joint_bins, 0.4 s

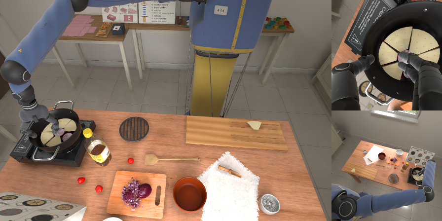R joints 101 63 -123 61 -65 8 -42, 802 -867 175, 11 -13 -98, -66 73 -17, 64, tips 0 -44 176, 15 42 178, -15 43 178. Torso joints 906. Base. Camera 1222 -150 970, -63 -13 -77, -17 98 -3

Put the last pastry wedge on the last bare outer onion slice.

150 141 127 169 112 114 125 108 128 128 128 128 128 128 128 128 128 128 128 128 128
